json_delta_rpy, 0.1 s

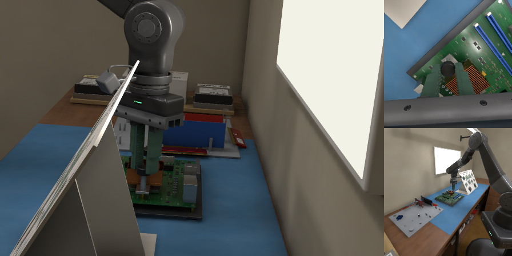R 400 -465 841, 0 1 -100, -31 95 1, 22. Base. Camera -111 -1315 1171, 56 79 -26, 83 -56 7

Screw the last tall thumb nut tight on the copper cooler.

{"arm": {"rotation": {"roll": 0.0, "pitch": 0.0, "yaw": -11.7}, "grip": 0.08}}
